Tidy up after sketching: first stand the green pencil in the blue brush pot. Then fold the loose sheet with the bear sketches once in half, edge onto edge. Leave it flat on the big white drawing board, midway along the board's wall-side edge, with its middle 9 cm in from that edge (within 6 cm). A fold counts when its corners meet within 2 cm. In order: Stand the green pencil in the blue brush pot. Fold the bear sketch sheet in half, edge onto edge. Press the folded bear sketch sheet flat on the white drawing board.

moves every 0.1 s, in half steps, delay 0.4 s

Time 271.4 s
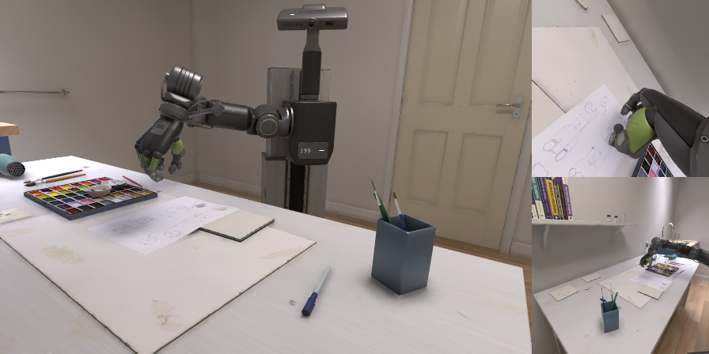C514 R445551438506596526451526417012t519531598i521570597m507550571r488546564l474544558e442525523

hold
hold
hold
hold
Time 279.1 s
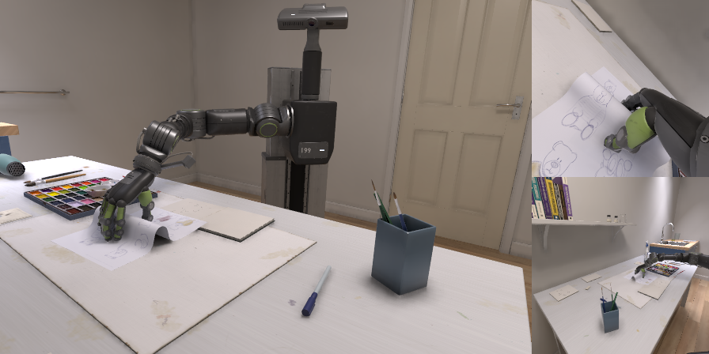C514 R429575424501600501443502418066t516512614i525589613m506599614r489590611l471589595e442527523

R502500502502500500500t500503500i499499500m500493501r500499500
R502500504502500498500t501514500i499494501m500491501
R502496504t501526497i499489501m500488501r500498500l500499500
R502494504t502533493i499484500m500487500r500497500l500498501
R502492502t502529491i499483499m500486499r500494500l500495501
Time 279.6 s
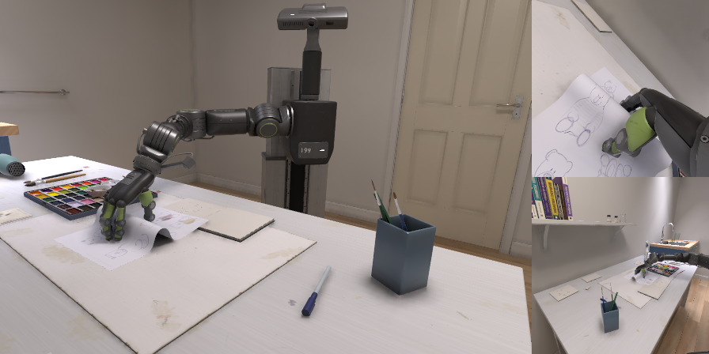C514 R429575424501600501443501418068t516508613i525588613m506596613r489585612l472585597e442527523

R502490502t502521492i500484498m500487498r500491500l500492502
R502490502t501511496i500489498m500489498r500490500l500490502
R502492500t500501501i500494499m500492499r500490500l500491502
R502492500t499493505i500499501m500496501r500491500l500492501
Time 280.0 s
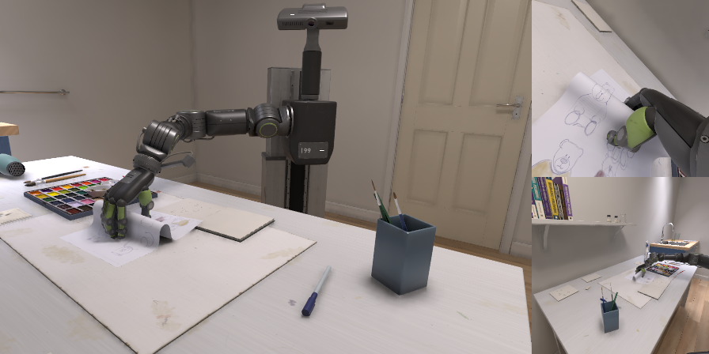C514 R429574424501600502443502418028t517535610i524574614m506583614r489583612l472583597e442527524

Rt499491506i500501501m500498501r500493500l500493500
R502492502t499491505i500502501r500494500l500494500
Rt499494503i501500500m500497500r500494500l500495500
R502494500t499496502l500496500
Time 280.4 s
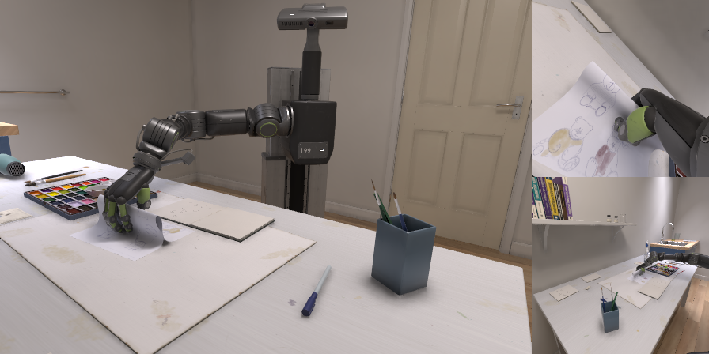C514 R429572424502600502444502418002t518548606i524562612m506570612r489572612l472573599e442527524

Rt499497501i501501500r500496500
Rl501497500
Rt500498501m500499501r500497500
hold
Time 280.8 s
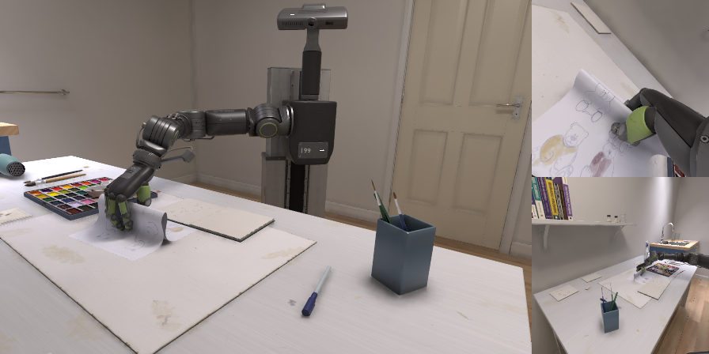C514 R429571424502600502443502418011t517538611i524563613m506568613r489564612l472566599e442527524

Rt500499501l500498500
Ri500502500m500499500r500498499l500498500
Rt500501500m500498500
Rt500504499i500501500l500498500
